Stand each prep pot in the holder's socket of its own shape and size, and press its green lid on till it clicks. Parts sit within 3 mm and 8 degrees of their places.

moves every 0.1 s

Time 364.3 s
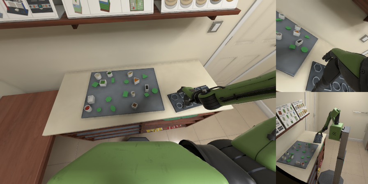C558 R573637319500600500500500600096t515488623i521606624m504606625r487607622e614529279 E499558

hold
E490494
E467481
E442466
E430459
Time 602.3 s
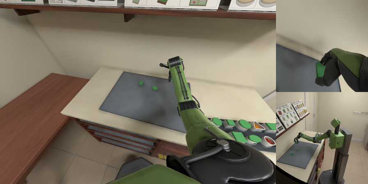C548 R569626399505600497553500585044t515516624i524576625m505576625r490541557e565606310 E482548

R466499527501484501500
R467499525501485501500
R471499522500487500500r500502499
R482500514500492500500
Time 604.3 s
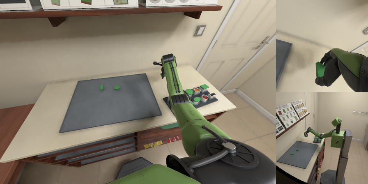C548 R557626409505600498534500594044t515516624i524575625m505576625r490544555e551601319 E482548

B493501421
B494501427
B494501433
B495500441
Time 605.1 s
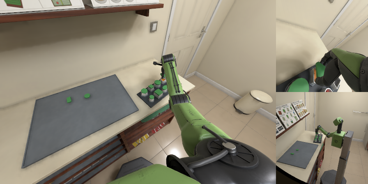C548 R557626409505600498534500594044t515516624i524575625m505576625r490544555e554601317 E482548

R498500500
hold
hold
hold
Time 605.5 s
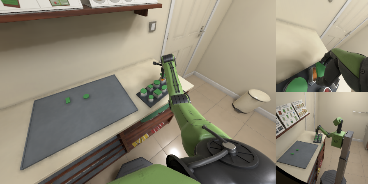C548 R556626409504600498534500594044t513517624i524575625m506576626r490544555e554601317 E482548

hold
R502508499500501500500
R503517498500502500500
R502519498t504533491m500483495
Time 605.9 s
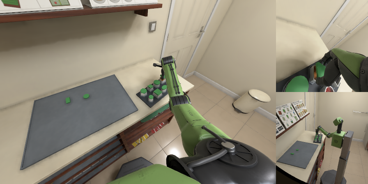C548 R557630409504600498536500593044t513517624i524575625m506576626r490544555e555602316 E482548

R501514499
R499511500500500500500
R499510500
R500512500
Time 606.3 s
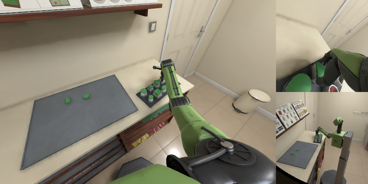C548 R557635409504600498535500593044t514516624i524575625m506576625r490544555e555604315 E482548

R500513500
R500513499
R500511499499500500500
R500502500
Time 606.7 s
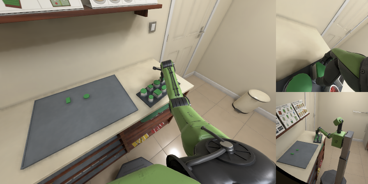C548 R557635410504600500535499594044t514517624i524575625m506576625r490544555e555604316 E482548

R500493499
R500492500t505533491
hold
hold
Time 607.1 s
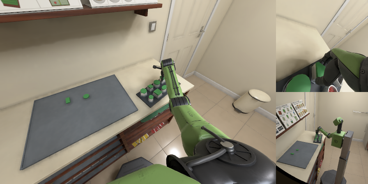C548 R557633409504600498535500593044t515516624i524575625m506575625r490544555e555604315 E482548

R500498499
hold
hold
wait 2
R500503500t501518497i499491499m500492498
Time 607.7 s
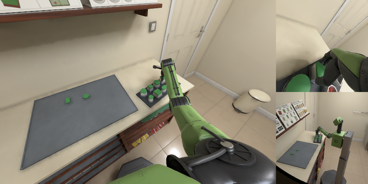C548 R557633409504600499536500593044t515516624i524575625m506575625r490544555e555604315 E482548

R500507500t500501500i500499500m500499500
Rt500499500i500501500m500501500
R500499499t500498500i500503500m500503500
R499489499t500497500i500504500m500504500
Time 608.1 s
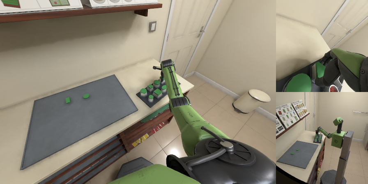C548 R557635409504600498536500593048t515514625i524577625m506577626r490544555e555604315 E482548

R498481499t500493500i500508500m500507500r500499502
R488478494500499500500t500493500i500508500m500507500r500497506
R477480488500497501500t500496500i500504500r500497506
R467489482500495501500i500501500r500498506
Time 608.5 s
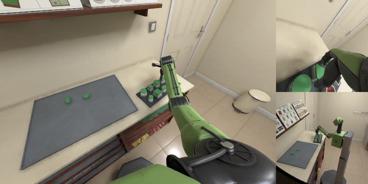C548 R553627406503600499534500594063t515507625i524586625m506585626r490541561e553604315 E482548

R463496480501494502500r500500505
R465501481500494502500r500500504
R471500485500494502500
R482500492
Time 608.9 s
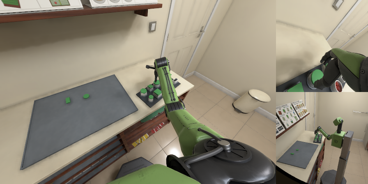C548 R539626399501600500526500597064t515507625i524586625m506586626r490540566e549610311 E482548

hold
hold
hold
hold
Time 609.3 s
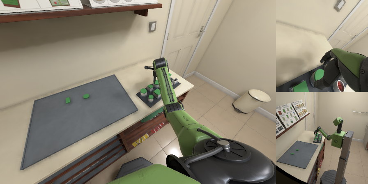C548 R537626398500600500525500597064t515507625i524586625m506586626r490540566e548611311 E482548

hold
hold
R501500499
hold
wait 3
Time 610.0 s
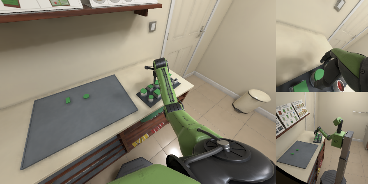C548 R538626398501600500525500597064t515507625i524586625m506586626r490540566e548611311 E482548

B500500505
B500500516
B500500529
R498500501 B500500541
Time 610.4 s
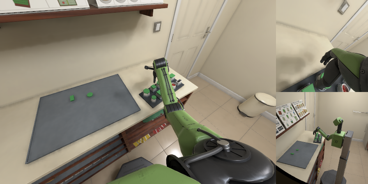C548 R537626398500600500525500597064t515507625i524586625m506586626r490540566e549611310 E482548

B500500551
R498499500 B500500561
B500500568
B500500575
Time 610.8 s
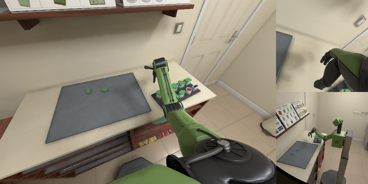C548 R537626398500600500524500597064t515507625i524586625m506586626r490540566e548611311 E482548

R499500500 B500500580
B500500583
B500500584
B500500582
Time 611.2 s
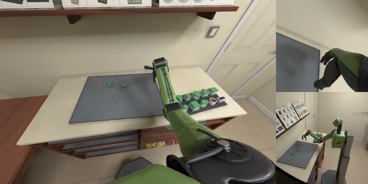C548 R537626398500600500524500597064t515507625i524586625m506586626r490540566e551611310 E482548

B500500580
B500500575
B500500569
B500500561
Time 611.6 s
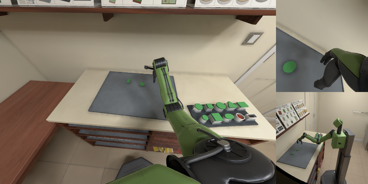C548 R537626398500600500524500597064t515507625i524586625m506586626r490540566e550611310 E482548

B500500552
R501500500 B500500542
B500500530
R501500499 B500500518
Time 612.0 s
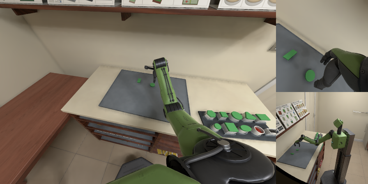C548 R537626398501600500525500597064t515507625i524586625m506586626r490540566e549611311 E482548

hold
R501500500
hold
hold
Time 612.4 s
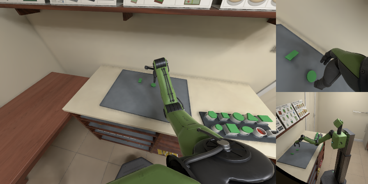C548 R538626398501600500525500597064t515507625i524586625m506586626r490540566e548611311 E482548

hold
R498514500
R497529500500499500500
R497536500500498500500
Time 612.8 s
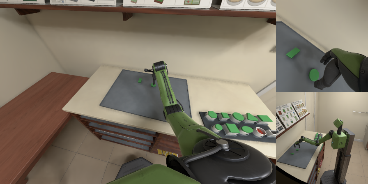C548 R537633398500600500524500597064t515507625i524586625m506586626r490540566e548613309 E482548

R497531500
R498519500
R499507499500500500500
hold
hold
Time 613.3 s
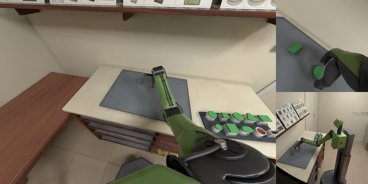C548 R536640398500600500523500597064t515507625i524586625m506586626r490540566e548615307 E482548

R499500500
hold
R499500500500500500500
R499500500
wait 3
R501507500t500504500i500495500m500495500
R501513501
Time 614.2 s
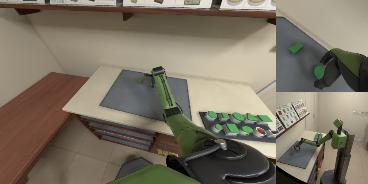C548 R536642398500600500522500597059t515509625i524583625m506584626r490540566e548616307 E482548

R501512500t500504500i500495500m500495500
R500505500t500504500i500495500m500494500
Rt500504500i500495500m500494500
R499500500t500504500i500495500m500494500
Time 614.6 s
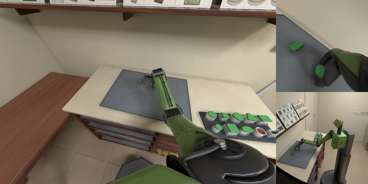C548 R536644399500600500522500597049t516513625i524578625m506577626r490540566e548616306 E482548

Rt499504500i500495500m500494500
Rt499504500i500495500m500494500
R500500500t500504500i500495500m500494500
Rt500500499i500495500m500499499
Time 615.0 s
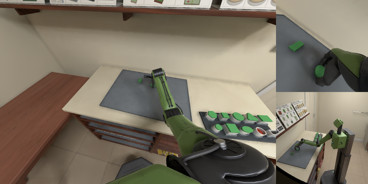C548 R536644399500600500522500597041t515516625i524572626m506571626r490540566e548616306 E482548

Rt500501500i500499500m500498499
R500498500t501514498i499495499m500493498r500500499
R500488500t502527494i498490497m499488496r500500497
R501474501500501500500i499489497
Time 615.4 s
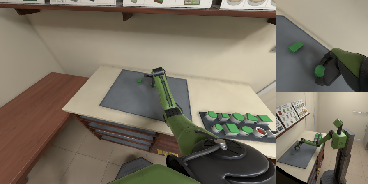C548 R536641399500600500523500597037t515518624i524570625m506570626r490540564e548616306 E482548

R505462502500503500500i499488497m500487495r500500497
R510458504500505500500r500500497
R519467509500507500500
R525482512500508500500m499487496r500500497
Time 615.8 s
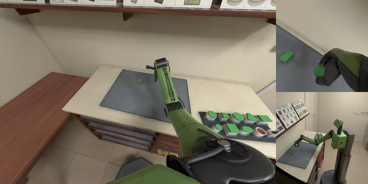C548 R541627401500600500529500596037t515518624i524570625m507570625r490540561e550610312 E482548

R519494508
R509498503r500501497
hold
R500499499500500500500
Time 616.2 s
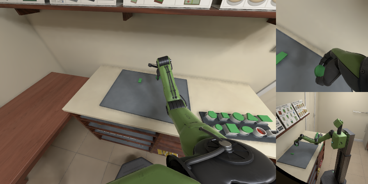C548 R545626403500600500533500594037t515518624i524570625m506570626r490541557e551607313 E482548

Rr500501498
B500500495
B500500486
B500500474
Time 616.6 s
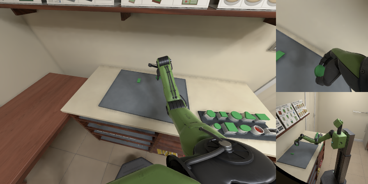C548 R546626402500600500533500594037t515518624i524570625m506570626r490542556e552607313 E482548

R501500500 B500500464
B500500454
R501500500 B500500445
B500500437
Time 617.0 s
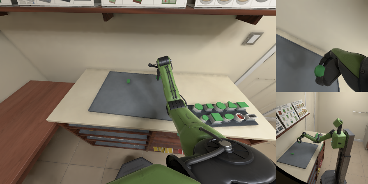C548 R546626403500600500533500594037t515518624i524570625m506570626r490542556e549607314 E482548

R501500499 B500500430
R501500499500501500500 B500500424
B500500420
B500500418
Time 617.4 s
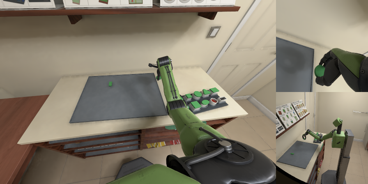C548 R546626402500600500534500594037t515518624i524570625m506570626r490542556e549607314 E482548

B500500415
Rt500524495m500487496r500501500 B500500414
B500500416
B500500419
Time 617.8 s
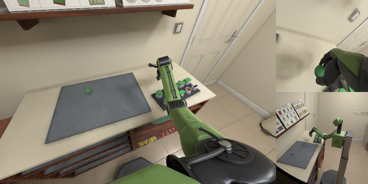C548 R546626402500600500534500594037t514518624i524570625m506570626r490543556e552607313 E482548

B500500423
B500500428
B500500435
B500500443
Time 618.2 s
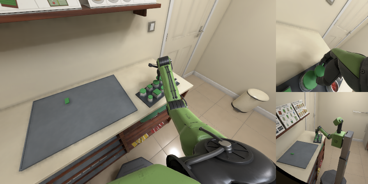C548 R546626402500600500534500594037t514518624i524570625m506570626r490543556e552607313 E482548

Rt503525494i498488497 B500500451
R499499500 B500500460
B500500470
R499500500 B500500482
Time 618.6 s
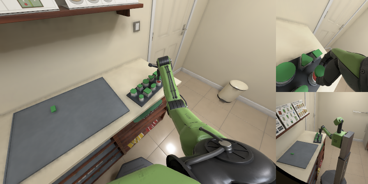C548 R546626403500600500534500594037t514518624i524570625m506570626r490543556e551607314 E482548

R499500500
R498500500500499500500
hold
hold
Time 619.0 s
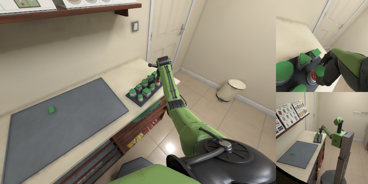C548 R545626403500600500533500594037t514518624i524570625m506570626r490543556e551607313 E482548

hold
R501509500
R501518500
R500520499500500500500
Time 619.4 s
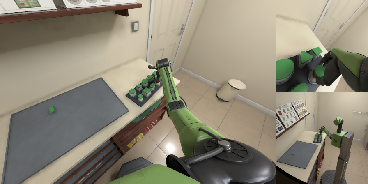C548 R546630403500600500533500594037t514518624i524570625m506570626r490543556e552609312 E482548

R500514500
R500511500
R500510500
R499512500
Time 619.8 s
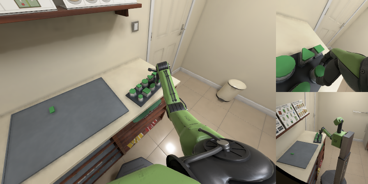C548 R546635403500600500533500594037t514518624i524570625m506570626r490543556e552610311 E482548

R499513500500499500500
R500514499t504528493i498487496m500486495
R500511500499500500500t504531492i498485496m500485495
R500502500t504534490i498483495m500483494
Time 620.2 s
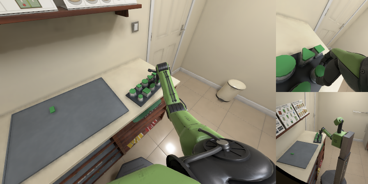C548 R546635404500600501533499595037t514518624i524569625m506569625r490543556e552611311 E482548

R500493499
R500492500
R500493500
hold
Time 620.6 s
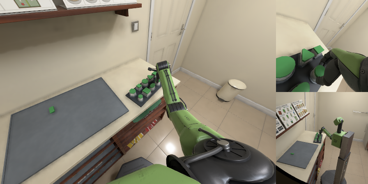C548 R546633403500600500533500594037t514518624i524569625m507570626r490543556e552610311 E482548

hold
hold
hold
R501499499
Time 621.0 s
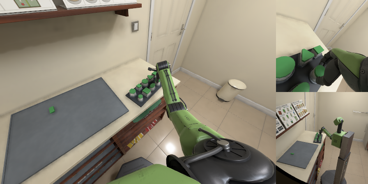C548 R546633403500600500533500594037t514518624i524569625m507570626r490543556e552610311 E482548

R501499500500500500500
R501499500
hold
hold
R500504500t502518496i498492498m499491497
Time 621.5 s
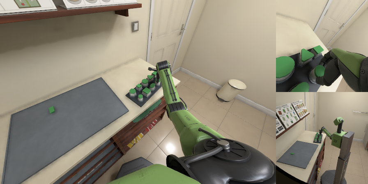C548 R546633403500600500533500594037t514518624i524569625m507570626r490543556e552610311 E482548

R500507500t500499500i500499500m500499500
Rt500499500i500501500m500501500
R500499500t500498500i500503500m501503500
R500488499500501501500t500498500i500504500m500504500
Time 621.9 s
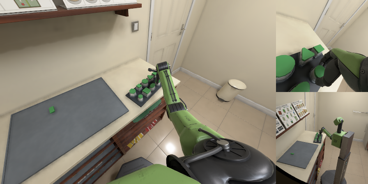C548 R546635403500600500533500594042t515515624i524571625m507571626r490543556e552610311 E482548

R500478498501503502500t500495500i500508500m500510500r500499502
R499476494502508504500t500496500i500508500r500498506
R498483491503511506500t500499500m500505499r500497507
R499492492502508505500t500502500r500498506
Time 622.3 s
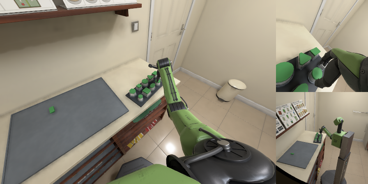C548 R545626401495600503542499591054t515511624i524580625m507581626r490541561e553610311 E482548

R499497497r500499504
Ri499500500r500500503
hold
R500500500
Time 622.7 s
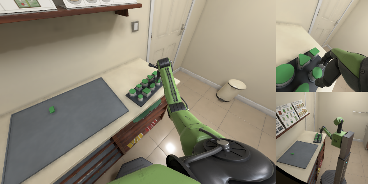C548 R545626400493600504544499590052t515513624i524580625m507580625r490540565e553610311 E482548

B500500504
B501500512
B501500522
B502500532
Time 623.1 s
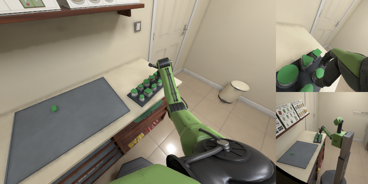C548 R545626400493600504544499590052t515513624i523580625m507580625r490540566e553610311 E482548

R498500500 B502500540
B503500549
B503500556
R499500500 B504500563
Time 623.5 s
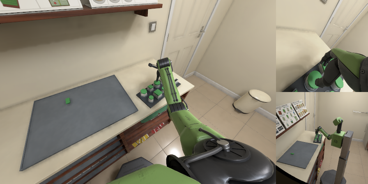C548 R545626400493600504544500590052t515513624i523580625m507580625r490540566e551610312 E482548

B505500568
B505500575
R499500501500500500500 B505500579
B505500583
